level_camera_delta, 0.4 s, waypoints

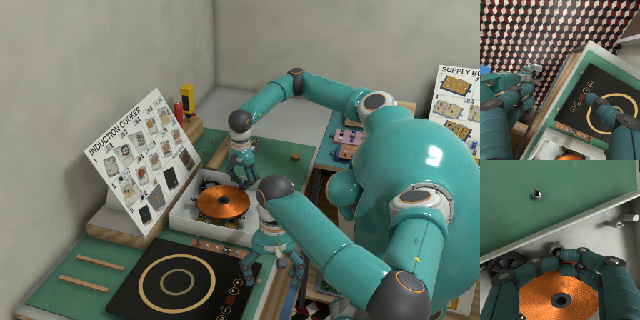R 11 912 1226, 3 100 -4, 79 -5 -61, 0, tips 0 -10 129, 12 8 131, -12 5 129. L 74 778 708, 1 100 0, -99 1 -12, 78, tips 0 48 146, 12 -47 147, -12 -47 147. Base. Camera 976, 0 55 83, 100 -1 0

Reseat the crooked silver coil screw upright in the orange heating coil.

R500503500500500500500t500502498i500496497m500500500 L500500500500500500501t500500500i500500500m500499500 B500500500
